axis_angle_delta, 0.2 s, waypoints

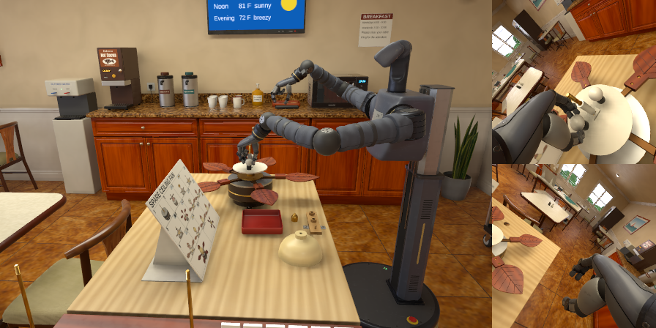R 520 -370 1174, 17 0 -99, 99 0 17, 41, tips 15 19 125, 24 75 125, 6 75 125, -10 40 66, -22 39 60. L 668 39 964, 1 1 -100, -88 48 0, 29, tips 15 -24 124, 24 -68 125, 6 -69 125, -10 -40 66, -21 -39 59. Base. Camera 574 1484 1437, 7 -95 -32, -100 -7 -1

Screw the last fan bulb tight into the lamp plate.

right position: 0.0 0.0 0.0; gripper: 4.1; thumb: 0.0 0.0 0.0; index: 0.0 0.0 0.0; middle: 0.0 0.0 0.0; ring: 0.0 0.0 0.0; little: 0.0 0.0 0.0
left position: -0.1 -0.1 0.0; rotation: -0.02 -0.03 -1.00 0.3; gripper: 2.7; thumb: 0.0 0.1 0.0; index: 0.0 0.2 0.0; middle: 0.0 0.4 0.0; ring: 0.0 0.1 0.0; little: 0.0 0.0 -0.1
base: 0.0 0.0 0.0
